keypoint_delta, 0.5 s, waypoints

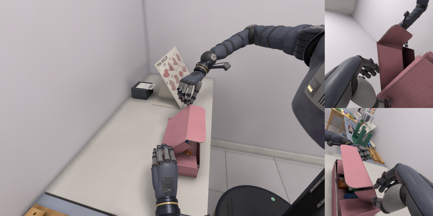R 103 363 577, -20 91 -35, -68 -39 -62, 16, tips 14 30 125, 21 62 126, 4 61 125, -13 61 121, -27 63 109. L -7 451 347, -16 40 90, -10 90 -42, 64, tips 15 -7 125, 21 -86 125, 4 -86 125, -12 -87 121, -26 -83 111. Base. Camera 543, -2 56 83, 100 4 0

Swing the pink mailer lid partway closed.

R532551536461480466485472466t501503500i500498500m500500500r500500500l500501500 L500500500500504499501496503t500500500i500500500m500500500r500500500l499496499 B500500500
